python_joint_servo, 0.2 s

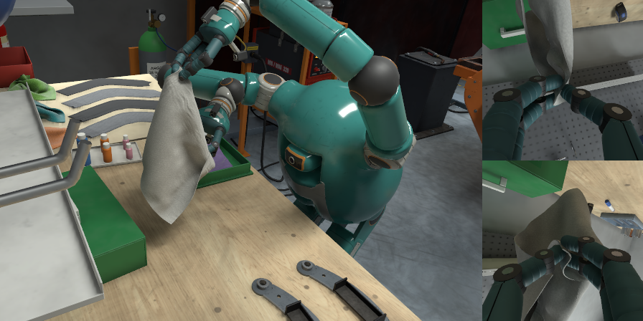R joints 114 58 -59 127 -142 71 146, 558 29 202, 81 49 -31, -57 77 -29, 0, tips 0 -5 143, 12 6 145, -12 7 145. L joints 160 47 -79 76 -100 96 137, 595 56 401, 78 10 -62, 8 96 25, 0, tips 0 6 143, 12 -8 146, -12 -7 145. Torso joints 373. Base. Camera 978 697 654, -56 -66 -51, -79 61 7
right.servo_j([1.994, 1.005, -1.029, 2.216, -2.475, 1.231, 2.541])
right.gripper.move(0.000)
right.move_thumb(0.000, -0.005, 0.143)
right.move_index(0.012, 0.006, 0.145)
right.move_middle(-0.012, 0.007, 0.145)
left.servo_j([2.787, 0.827, -1.384, 1.324, -1.744, 1.681, 2.396])
left.gripper.move(0.000)
left.move_thumb(0.000, 0.006, 0.143)
left.move_index(0.012, -0.008, 0.146)
left.move_middle(-0.012, -0.007, 0.145)
torso.move(0.373)
base.move(0.000, 0.000, 0.000)

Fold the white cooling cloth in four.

right.servo_j([2.016, 1.017, -1.026, 2.215, -2.432, 1.238, 2.510])
right.move_thumb(0.000, 0.002, 0.140)
right.move_index(0.012, -0.001, 0.142)
right.move_middle(-0.012, 0.000, 0.142)
left.servo_j([2.773, 0.869, -1.371, 1.362, -1.731, 1.667, 2.375])
left.move_thumb(0.000, -0.001, 0.140)
left.move_index(0.012, 0.001, 0.142)
left.move_middle(-0.012, -0.002, 0.142)
